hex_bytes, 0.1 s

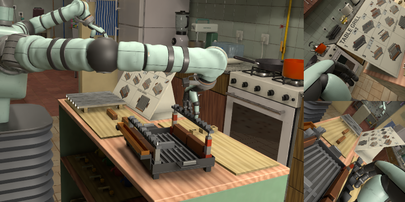R 135 323 1045, 4 100 2, -29 -1 96, 50, tips 13 6 105, 18 74 105, 4 62 104. L -254 223 1797, 0 100 -1, -100 0 -2, 40, tips 13 -13 104, 18 -65 105, 3 -66 105. Base. Camera 1340, 1 27 96, 100 -4 0

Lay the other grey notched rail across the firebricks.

8057FB81C80080080090F7F28087F38008008007F180A80C800800800800800800816800800800800800800800800800800800800
